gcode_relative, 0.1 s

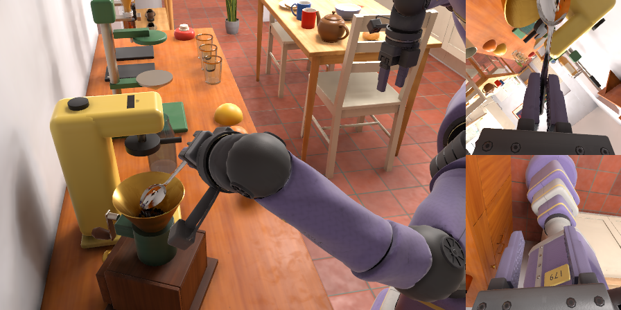R 242 -100 259, 0 0 -100, -50 -87 0, 41. L 363 430 326, 80 -35 -49, 60 36 72, 7. Camera 55 779 665, 46 -67 -59, -82 -57 0

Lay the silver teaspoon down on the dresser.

T2 G91 G1 X-5.6 Y-13.1 Z-7.1 A3.2 B2.0 C0.5 S0.1
